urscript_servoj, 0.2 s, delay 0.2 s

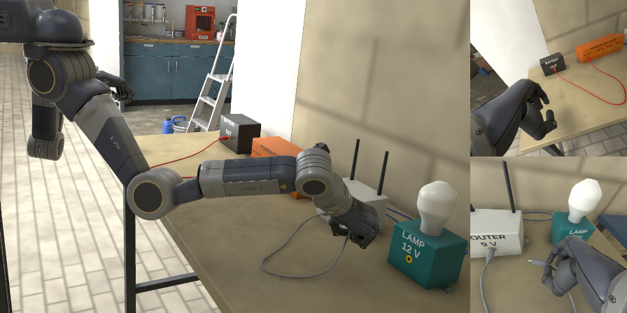R joints 48 51 -15 52 41 -68 -3, 610 -506 50, 21 40 -89, 89 -46 0, 0, tips 17 35 106, 19 54 108, 7 43 68, -10 41 61, -21 40 55. L joints 95 16 -28 132 67 -112 -11, 310 329 153, 22 -32 -92, -97 -9 -21, 5, tips 18 -32 106, 18 -62 108, 6 -43 74, -10 -40 66, -21 -39 59. Torso joints 590. Base. Camera -1 -1150 499, 43 85 -32, 90 -43 7
servoj([0.8408, 0.8981, -0.2553, 0.8990, 0.7143, -1.1834, -0.0477]) # right
rq_move(255) # right
set_thumb([0.017, 0.035, 0.106]) # right
set_index([0.019, 0.054, 0.108]) # right
set_middle([0.007, 0.043, 0.068]) # right
set_ring([-0.010, 0.041, 0.061]) # right
set_little([-0.021, 0.040, 0.055]) # right
servoj([1.6580, 0.2738, -0.4841, 2.3058, 1.1760, -1.9468, -0.1852]) # left
rq_move(242) # left
set_thumb([0.018, -0.032, 0.106]) # left
set_index([0.018, -0.062, 0.108]) # left
set_middle([0.006, -0.043, 0.074]) # left
set_ring([-0.010, -0.040, 0.066]) # left
set_little([-0.021, -0.039, 0.059]) # left
set_torso([0.590])
set_base([0.000, 0.000, 0.0000])

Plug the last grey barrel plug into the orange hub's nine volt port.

servoj([0.8617, 0.8186, -0.2817, 1.0612, 0.6675, -1.2182, 0.0593]) # right
set_thumb([0.018, 0.038, 0.105]) # right
set_index([0.019, 0.052, 0.107]) # right
set_middle([0.006, 0.043, 0.068]) # right
servoj([1.6589, 0.2748, -0.4829, 2.3055, 1.1782, -1.9476, -0.1849]) # left
rq_move(241) # left
set_little([-0.021, -0.039, 0.060]) # left
